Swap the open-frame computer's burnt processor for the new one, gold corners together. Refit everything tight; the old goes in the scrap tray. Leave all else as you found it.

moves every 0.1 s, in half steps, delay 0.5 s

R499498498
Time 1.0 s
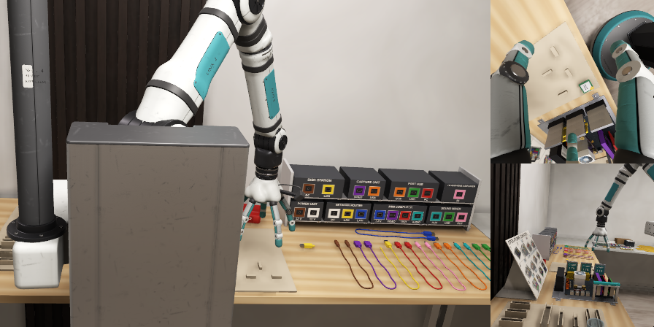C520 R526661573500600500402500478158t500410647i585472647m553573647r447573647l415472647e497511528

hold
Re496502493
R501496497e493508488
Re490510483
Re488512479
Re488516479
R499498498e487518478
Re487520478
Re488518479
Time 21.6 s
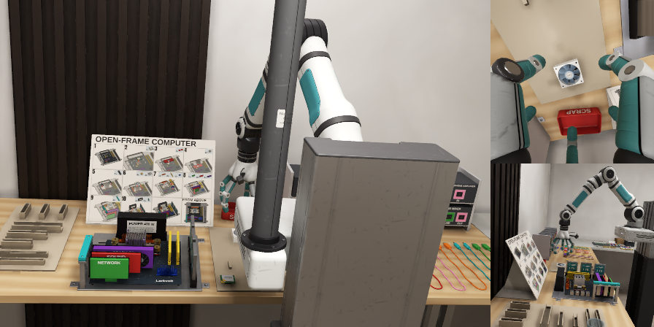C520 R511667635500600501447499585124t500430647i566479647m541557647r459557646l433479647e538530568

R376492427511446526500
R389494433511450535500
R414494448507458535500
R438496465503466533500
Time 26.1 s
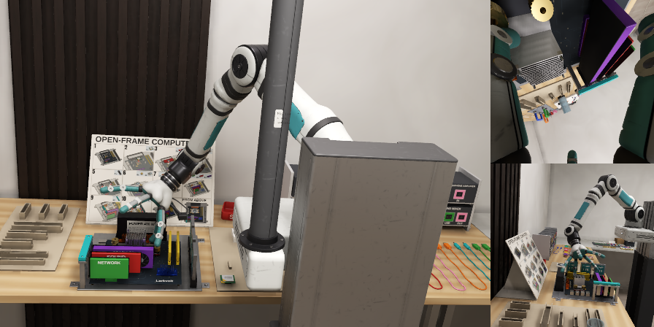C520 R435674590438566457448425460158t500398637i611464630m569596629r431595629l387464628e514551571

R496496489t500501500
R498498504t500502501
R499498519t500501500
R498498524
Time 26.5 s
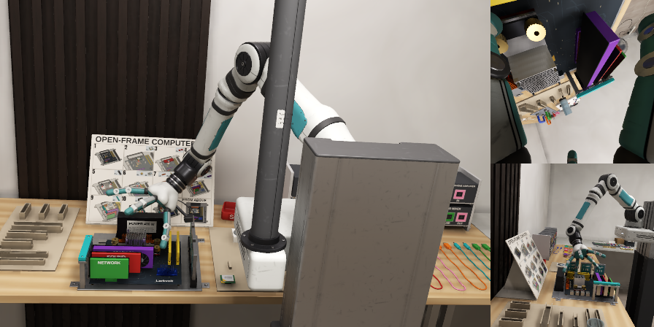C520 R438675590438567458445426462158t500381626i611464630m569596629r431595629l387464628e514550571

R494496522
R487496517
R481496511
R478498501
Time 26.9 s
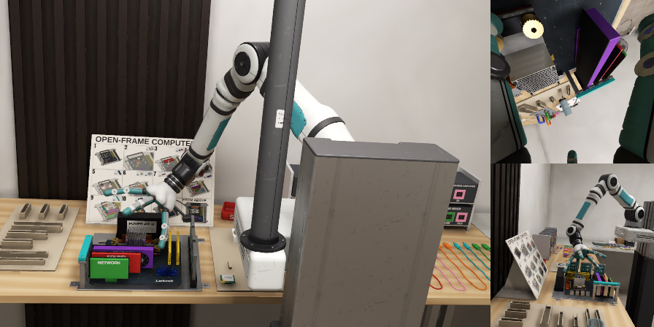C520 R437676590439567458445426462158t500382627i611464630m569596629r431595629l387464628e514550571

R476498491
R478496483t500501501
R483496475
R495498468
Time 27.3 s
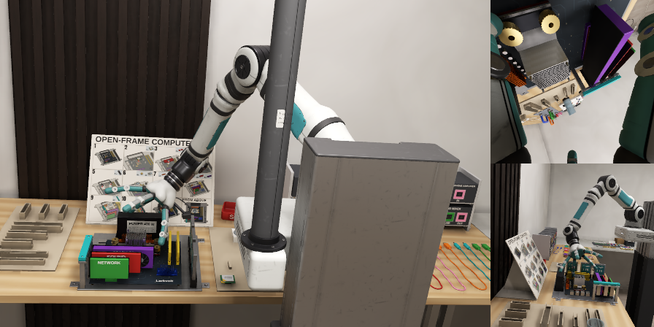C520 R436676594439568459444426463158t500382627i611464630m569596629r431595629l387464628e514552572

R508498470t500501500
R521500472
R528500481
R530500496t500496497
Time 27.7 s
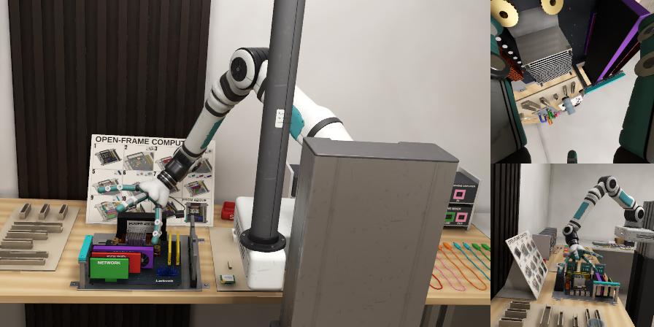C520 R430675593439568459445426461158t500383627i611464630m569596629r431595629l387464628e511553571

R528500509t500494496
R522500517t500492494
R517500520t500489492
Rt500490491
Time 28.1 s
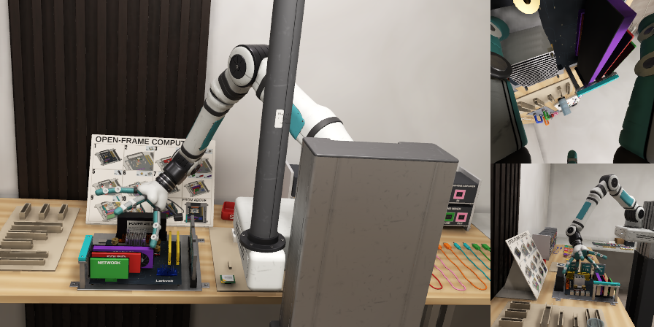C520 R432675588439567458446426461158t500388630i611464630m569596629r431595629l387464628e512551569

Rt500493493
Rt500494494
hold
R500496500
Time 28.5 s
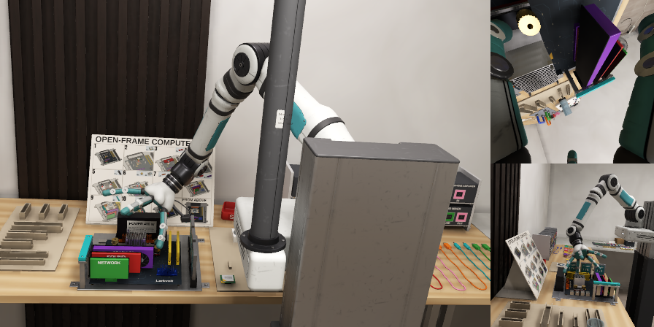C520 R436675589439567458444426463158t500387630i611464630m569596629r431595629l387464628e513550571

R499496505t500494494
R496496514
R494496517
R486496515t500495494
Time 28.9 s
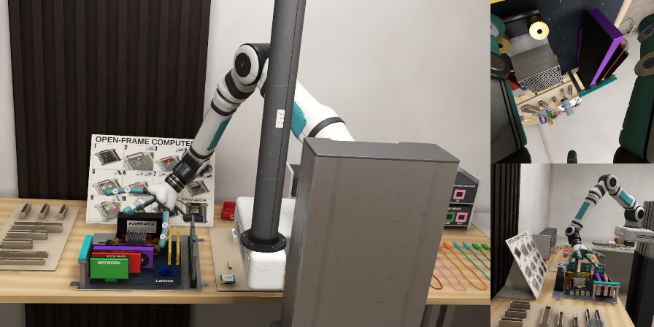C520 R437676591439567458444426463158t500383627i611464630m569596629r431595629l387464628e514551571

R479496508
R477498500
R478498490t500496495
R480496482
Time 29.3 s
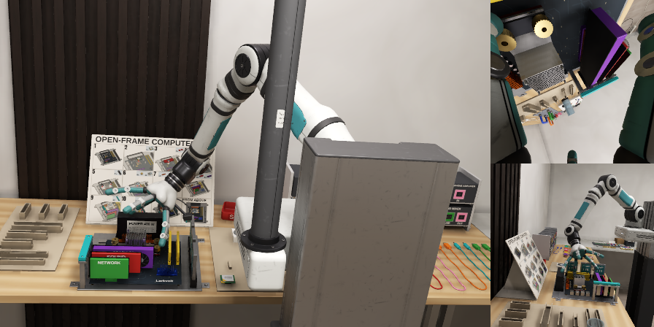C520 R437676593439567458444426463158t500382627i611464630m569596629r431595629l387464628e514551572

R487496473
R498498469
R510500469
R523500475
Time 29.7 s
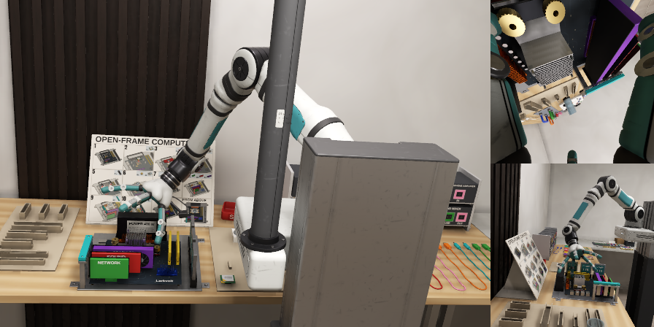C520 R432676595439568459444427461158t500382627i611464630m569596629r431595629l387464628e512553572

R530500485t500492493
R532502500t500491492
R529502511t500489491
R522502522t500488490
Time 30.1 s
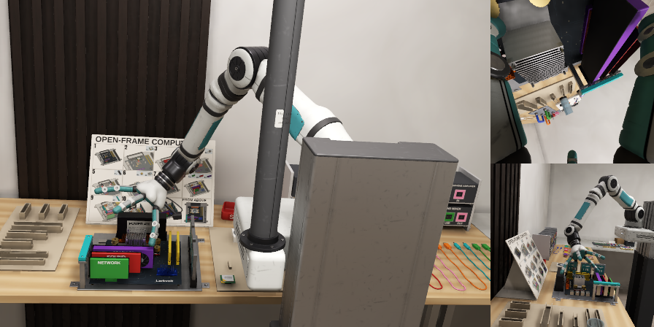C520 R430675590439567458446426460158t500385628i611464630m569596629r431595629l387464628e511552570

R512498525t500488490
R503496524t500490490
R494496522
R488498514t500493492
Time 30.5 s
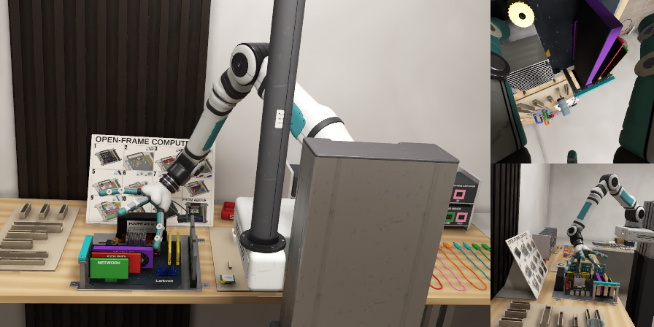C520 R435675588439567458445426462158t500386629i611464630m569596629r431595629l387464628e513550570

R481496507t500493492
R478496499
R479496492t500494493
R480498482
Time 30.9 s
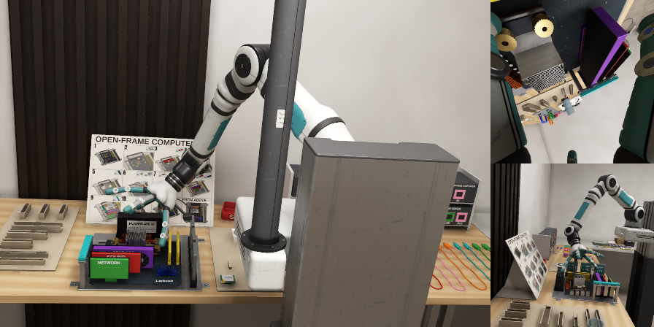C520 R436676593439567458444426463158t500382626i611464630m569596629r431595629l387464628e514552572

R487498473
R498498469t500494493
R511498471
R523500472
